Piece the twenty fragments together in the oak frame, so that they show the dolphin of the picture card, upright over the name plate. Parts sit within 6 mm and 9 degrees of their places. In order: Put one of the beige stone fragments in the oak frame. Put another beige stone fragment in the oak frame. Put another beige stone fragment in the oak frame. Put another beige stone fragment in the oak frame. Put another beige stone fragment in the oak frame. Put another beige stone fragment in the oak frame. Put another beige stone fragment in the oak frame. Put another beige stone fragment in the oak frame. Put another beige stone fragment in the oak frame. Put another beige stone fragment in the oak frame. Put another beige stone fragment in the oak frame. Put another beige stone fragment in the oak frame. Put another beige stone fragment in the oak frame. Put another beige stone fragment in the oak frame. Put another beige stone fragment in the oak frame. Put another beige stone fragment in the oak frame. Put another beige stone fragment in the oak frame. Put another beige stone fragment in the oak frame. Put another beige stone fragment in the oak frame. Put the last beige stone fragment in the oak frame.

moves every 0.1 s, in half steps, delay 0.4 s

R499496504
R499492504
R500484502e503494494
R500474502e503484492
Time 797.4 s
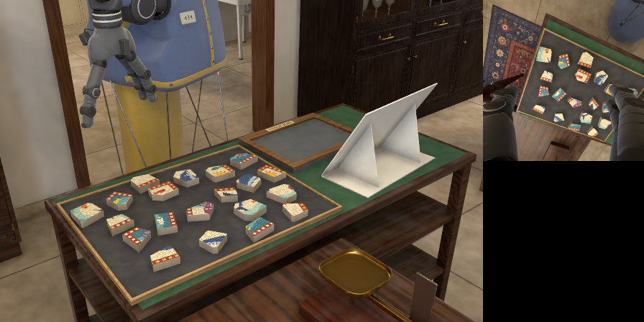C527 R429604530500600500557500582152t500408677i515590678m485590678e356496612

R499464504e503472492
R499456504e503466494
R499446504e505460497
R499444504e507460497
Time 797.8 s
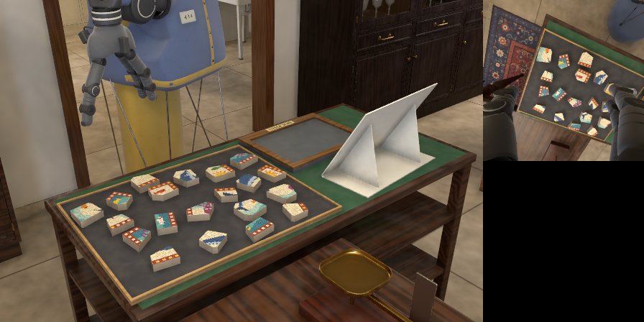C527 R429601529500600500557500582152t500408677i515590678m485590678e356493613

R499454504e505464495
R499460504e503466492
R500458502e503466492
R500454502e505464493
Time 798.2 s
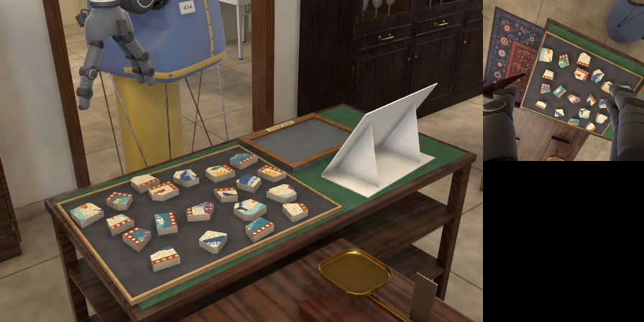C527 R429591530500600500557500582152t500408677i515590678m485590678e356484613

R499454504e505464493
R499452504e503464494
R499456504e503466492
R499456504e503466492
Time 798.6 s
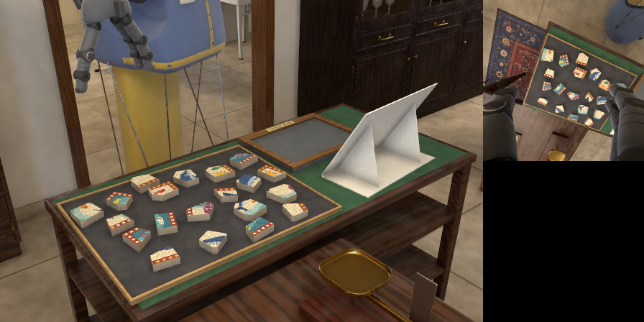C527 R429582529500600500557500582152t500408677i515590678m485590678e357475613

R499456504e505464493
R499456504e505464493
R499458504e503466492
R499458504e503466492
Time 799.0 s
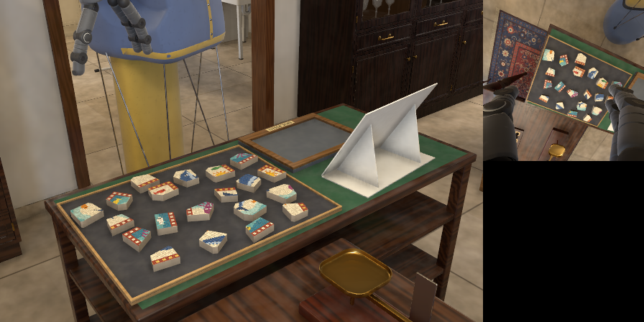C527 R429573530500600500557500582152t500408677i515590678m485590678e356466613

R499454504e505464493
R499452504e505462493
R499456504e503464492
R499462504e503468490
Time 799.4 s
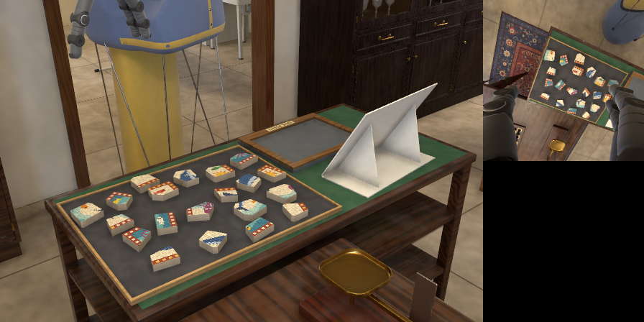C527 R429565530500600500557500582152t500408677i515590678m485590678e356457613

R499472504e502476488
R499484504e503490490
hold
hold
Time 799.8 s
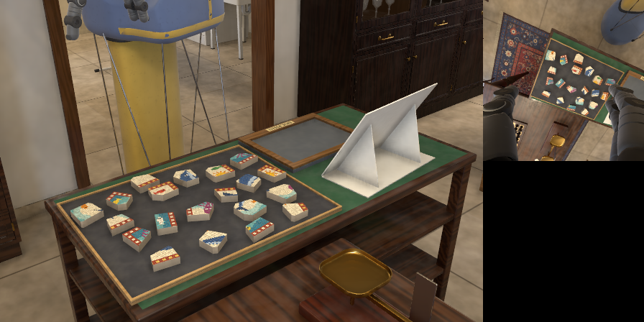C527 R429556530500600500557500582152t500408677i515590678m485590678e356448613

hold
hold
hold
R497498504
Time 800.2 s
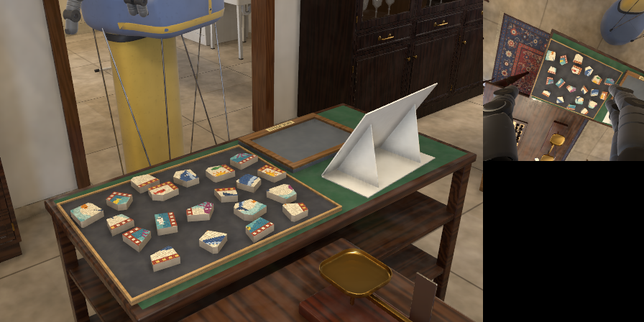C527 R429555529500600500557500582152t500408677i515590678m485590678e356446612

R493514503
R483538504500496500500
R473566506500494502500
R468590511500494502500
R467604517500492500500
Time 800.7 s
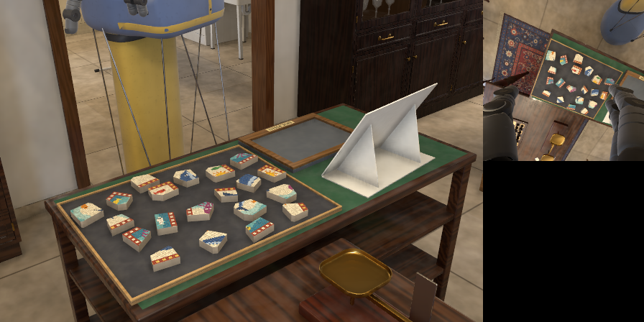C527 R428556530500600500557500582152t500408677i515590678m485590678e355447612

R470608522498490500500
R478600527498492500500
R486586528500492498500e471562475
R492562523500494498500e477552480
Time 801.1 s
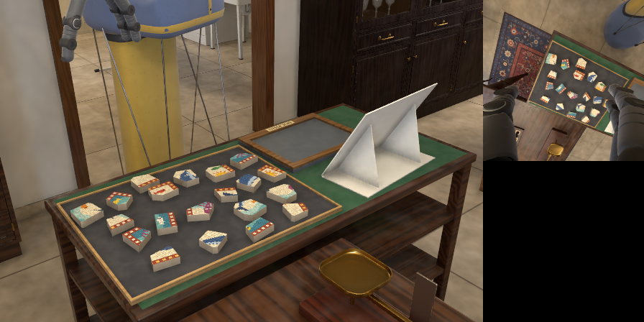C527 R422575531499600500552500585152t500408677i515590678m485590678e349456608

R496538516e488534486
R498514510500498500500e497518491
hold
hold
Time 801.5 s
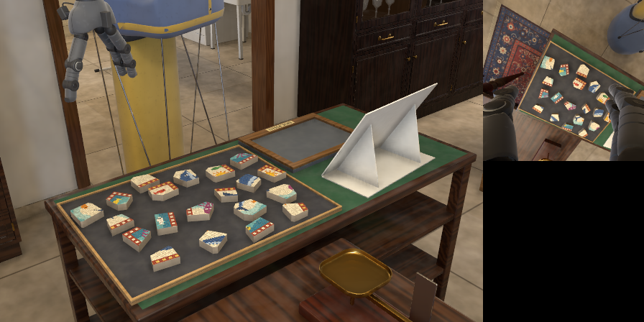C527 R419594536500600500547500588152t500408677i515590678m485590678e342467605

hold
hold
R500496502
hold
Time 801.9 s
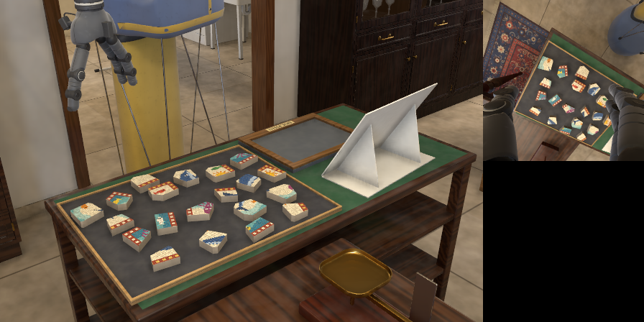C527 R419597537500600500546500589152t500408677i515590678m485590678e341469604

hold
R497496504
R495496503
R493498503498502500500
R494498501
R492498501
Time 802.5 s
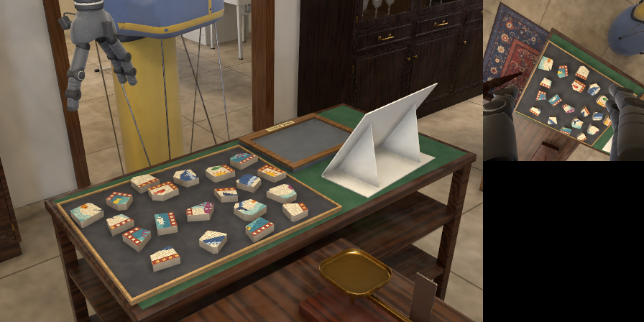C527 R418597536500600501547500589152t500408677i515590678m485590678e341469604

R492498501500502498500
R490498502
R488500502500502500500e488518496
R486500502500502500500
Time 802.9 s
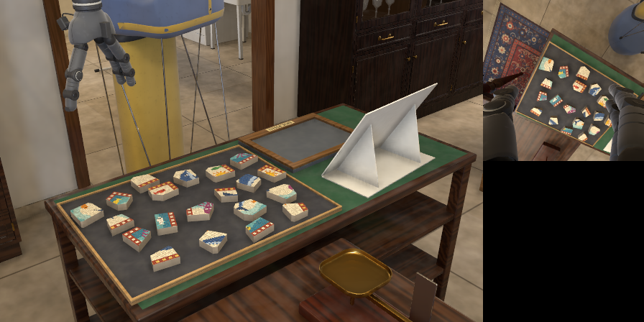C527 R417597536500600500547500588152t500408677i515590678m485590678e340469605

R486500500500504498500
R486502500
R486502502500504500500e488520496
R484502502500504500500e486522496
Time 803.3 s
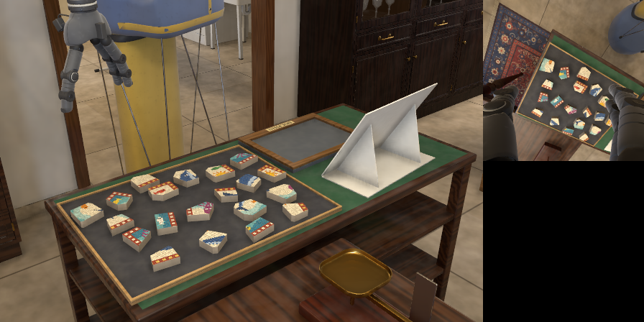C527 R415597536501600500549500587152t500408677i515590678m485590678e338471605

R482504501e486520498
R480504501500504498500e486520500
R482506501e484522500
R480506501500504498500e484524498
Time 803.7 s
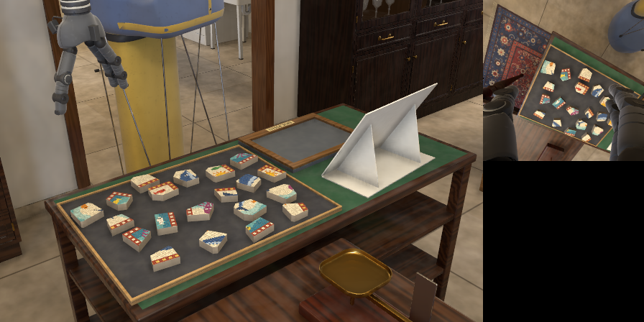C527 R412599535502600500551499586152t500408677i515590678m485590678e334473606

R482508501500504500500e484524498
R482510501500504500500e486524498
R480510501500504498500e484524500
R479510503500506498500e482526499
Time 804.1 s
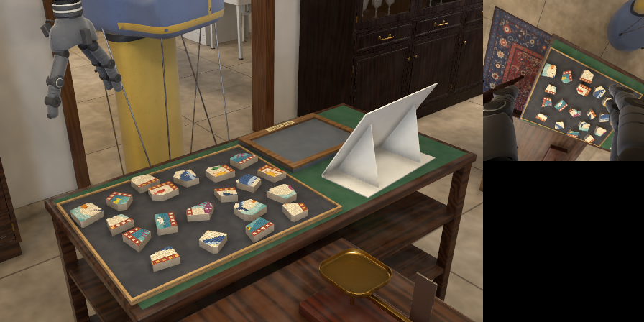C527 R408600535503600501553498585152t500408677i515590678m485590678e330476607

R481512503500506498500e484528498
R483514505500504498500e484530498
R483514505500504498500e484532498
R483516505502504498500e484532498
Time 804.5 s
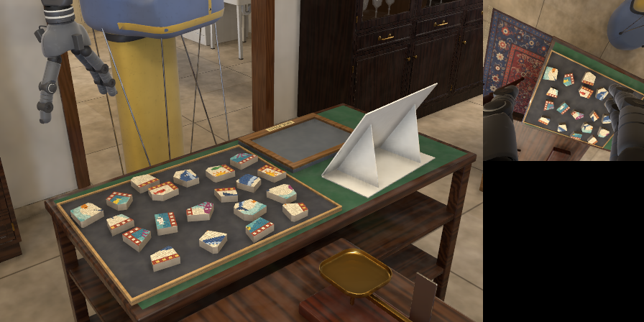C527 R403603535504600501556497583152t500408677i515590678m485590678e326480608

R483518504502504498500e486534496
R485518504e486534496
R487518506500504498500e486532498
R489520508502504498500e486538496
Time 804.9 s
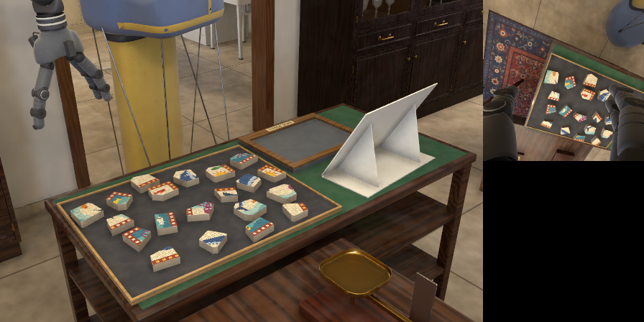C527 R400607535506600501559495581152t500408677i515590678m485590678e322485609

R489520508502504498500e489540494
R491522507502502498500e491536495
R493524507502502498500e491538495
R495524507502502498500e491540495
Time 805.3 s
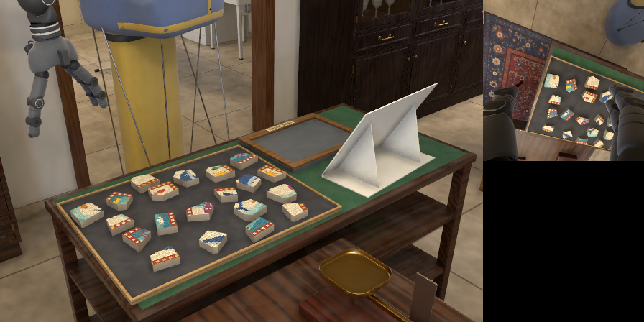C527 R396612536508600503561493579152t500408677i515590678m485590678e318491610

R497522508502502498500e493536495
R499524508502502498500e495536493
R498526510502502498500e497540491
R501524508502502498500e497534493
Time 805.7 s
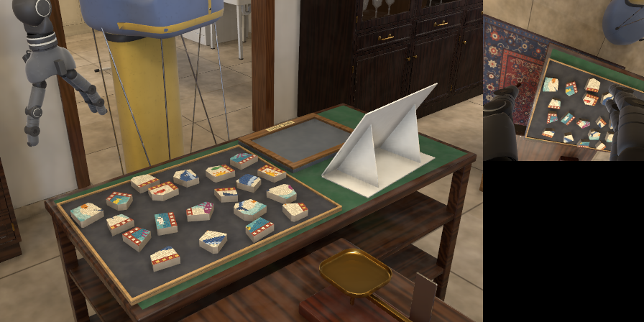C527 R395618537509599504562491578152t500408677i515590678m485590678e316499610

R505524509502502498500e499536492
R507524509e502538490
R509524509502500498500e502540490
R509524509e503534490
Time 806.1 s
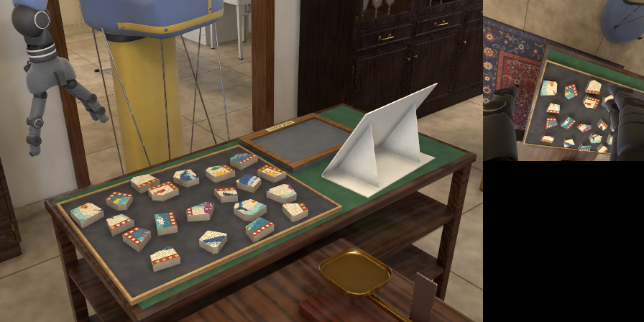C527 R395624538511599506563488576152t500408677i515590678m485590678e314505609

R511524508502500498500e506536489
R513522508e510532487
R515520508502498498500e510532487
R515522510e508534489
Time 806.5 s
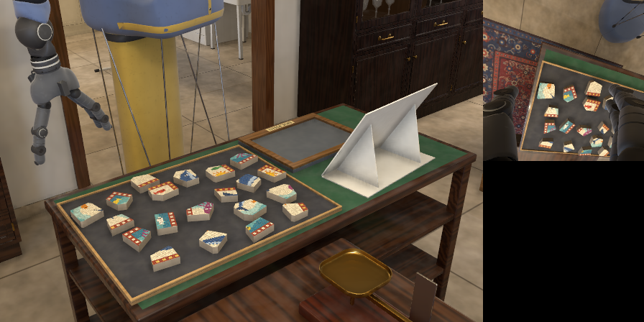C527 R396630539513599508564486576152t500408677i515590678m485590678e314512608

R517520507e514532486
R519518507502498500500e512528486
R521516507e517526484
R523516508502498500500e515528484
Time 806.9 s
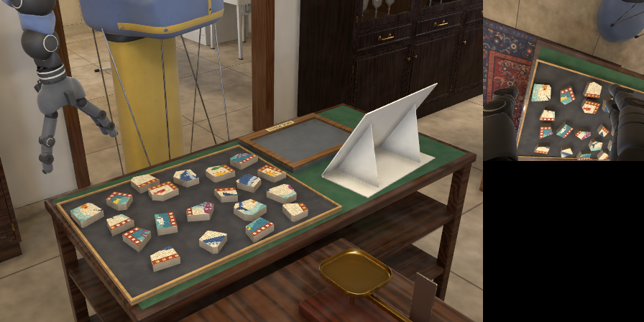C527 R399635540514599510563484576152t500408677i515590678m485590678e315519606

R521514505500498500500e514528486
R521512505500498500500e516524486
R523512506500496500500e517520484
R524510504500496500500e521522483
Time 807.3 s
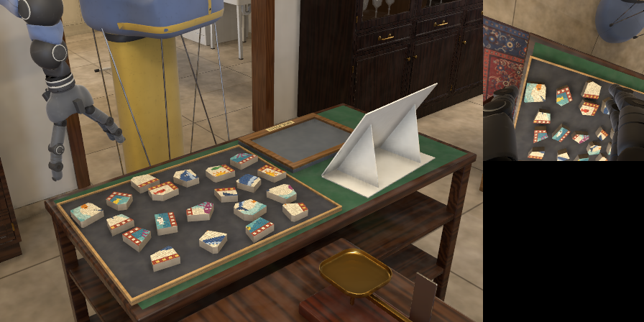C527 R404640541514598511562483577152t500408677i515590678m485590678e317525603

R524508504e521518485
R524506502500496500500e521512483
R522506501e525514484
R524504502500496500500e523512483
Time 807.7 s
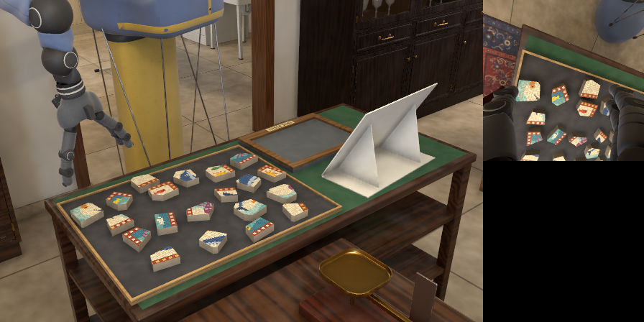C527 R409644541513598512560482578152t500408677i515590678m485590678e320529601

R524502502498496500500e522512485
R522502501498496502500e524510486
R522498499498496502500e524508486
R522498499498496502500e524506486
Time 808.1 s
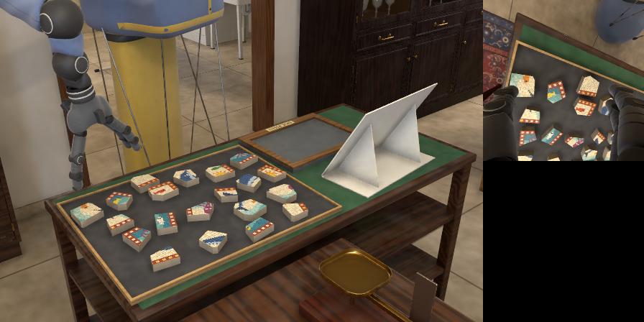C527 R414646541513598513558482579152t500408677i515590678m485590678e324532598

R520498499498496502500e522504485
R519496497498496502500e524504488
R519492497
R521492497498498502500
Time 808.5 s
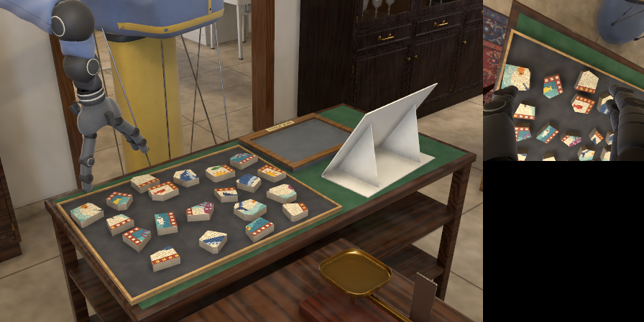C527 R419647540511599512556484581152t500408677i515590678m485590678e328533595

R519492497498496502500
R517490495498496502500
R515490494495496503500
R515490496
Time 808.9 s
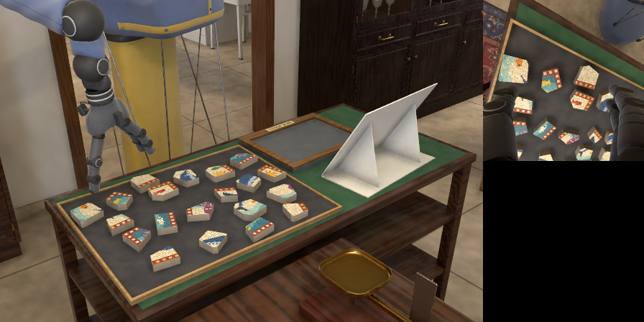C527 R423647539510599511554485583152t500408677i515590678m485590678e332534593

R515488496498498502500e520496489
R513488494498496502500
R511488494495496503500
R511488494
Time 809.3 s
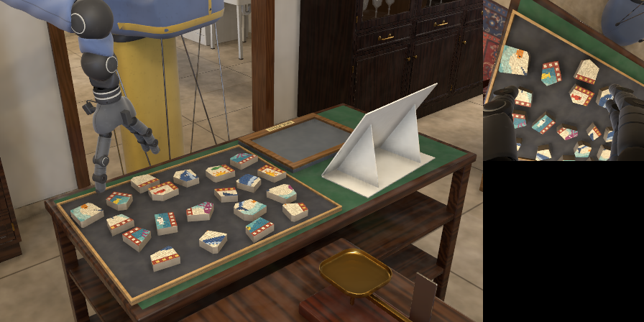C527 R427645537508599509552488585152t500408677i515590678m485590678e335534590

R509486493496498501500
R509486493496498501500
R509486495497498504500
R507486495497498504500
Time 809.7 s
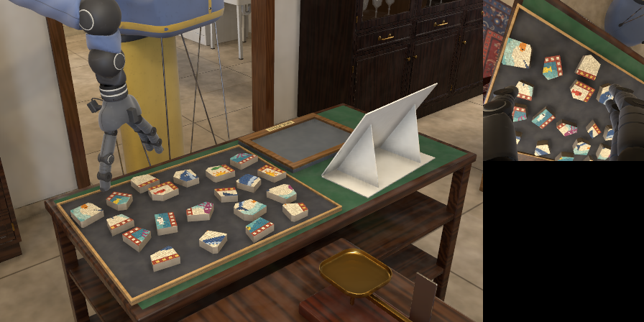C527 R430643535506600507550491586152t500408677i515590678m485590678e339533589

R507486493
R505486495496498501500
R505486495
R505486497498498502500
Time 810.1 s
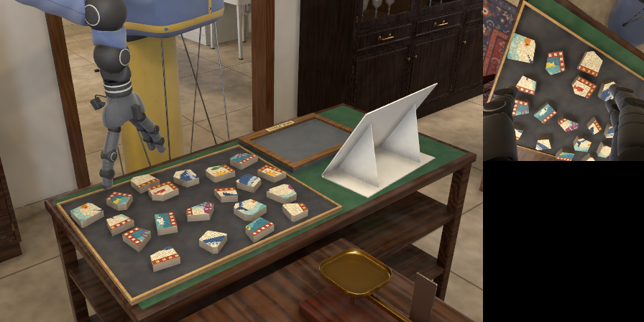C527 R432641533504600505549493587152t500408677i515590678m485590678e341533587

R507488497498498502500
R505488495498498502500
R503488496498500502500
R501488496498500502500
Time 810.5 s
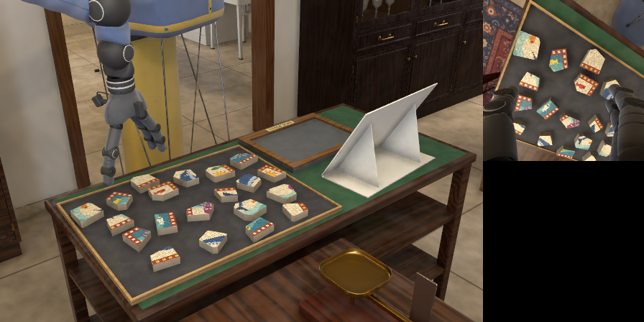C527 R433639531503600503548496588152t500408677i515590678m485590678e342533587

R500488498498500502500
R502490498498500502500
R502492498498498502500
R502492498
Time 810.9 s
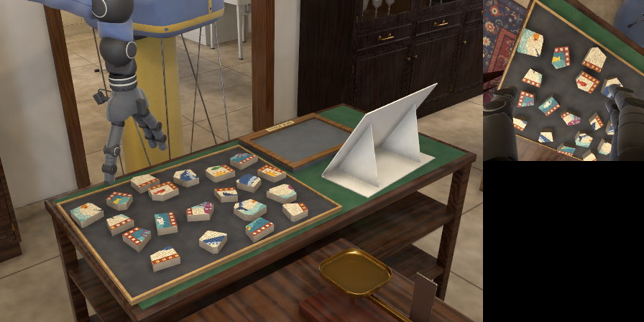C527 R434637530502600502547497588152t500408677i515590678m485590678e344533586

R500492500
R500492502
R500494502498500502500
R500494502
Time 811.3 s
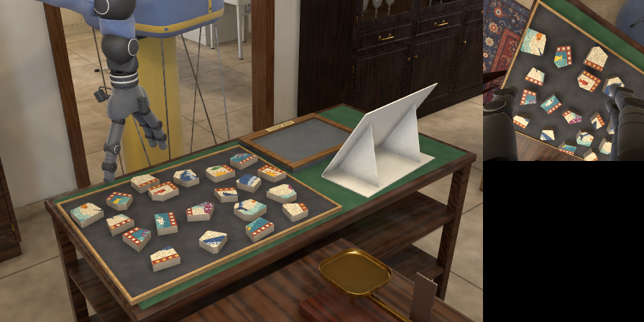C527 R434636528500600501546499589152t500408677i515590678m485590678e345533586

hold
R500496502
hold
hold
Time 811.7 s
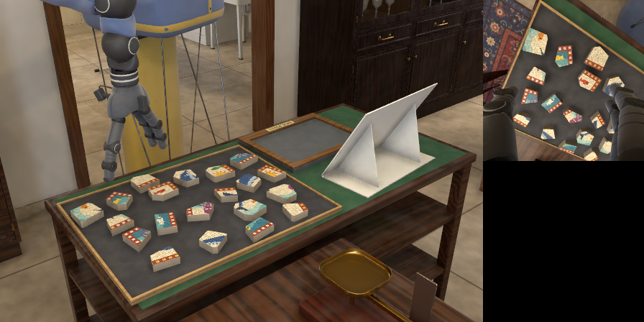C527 R434635528500600500546500589152t500408677i515590678m485590678e345533585

Re502488498
hold
Rt500507500i500493500m500493500
Rt500512500i500488500m500488500
R497496504t500511500i500489500m500489500
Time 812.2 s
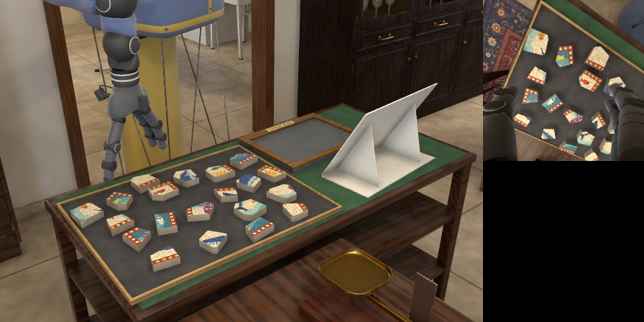C527 R434635528500600500546500589152t500408677i515590678m485590678e345532585

Rt500509499i500490499m500490499
Rt500507500i500489500m500489500
Rt500506500i500489500m500489500
Rt500506500i500488500m500488500
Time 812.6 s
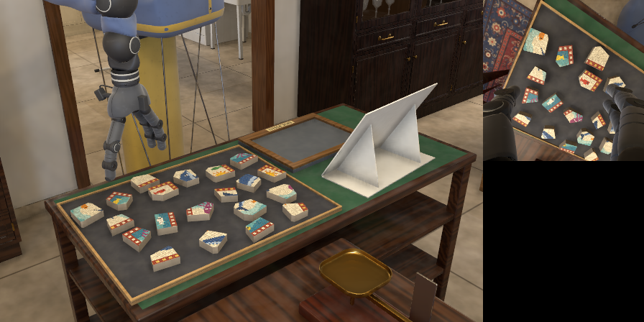C527 R434635528500600500546500589141t500417677i515581679m485581679e345532585

Rt500507500i500489500m500489500
Rt500507500i500489500m500489500
Rt500508500i500488500m500488500
Rt500509500i500488500m500488500
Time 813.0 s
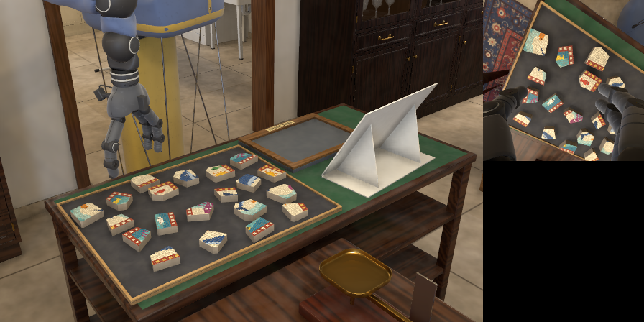C527 R434635528500600500546500589119t500426677i515568678m485568678e345532585

Rt500509500i500488500m500488500
Rt500509500i500488500m500488500
Rt500509500i500488500m500488500
Rt500509500i500488500m500488500
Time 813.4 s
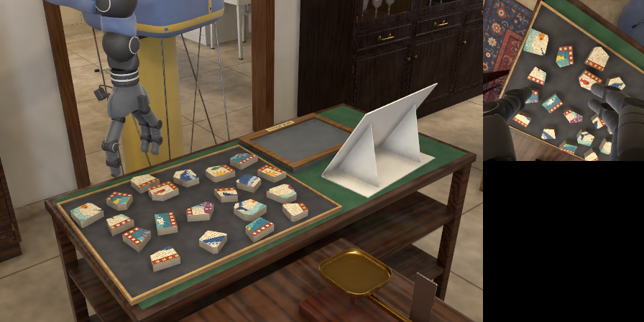C527 R434635528500600500546500589096t500435677i515554678m485554678e345532585

Rt500511500i500489500m500489500
Rt500511500i500494500m500494500
Rt500512500i500496500m500496500
Rt500512500
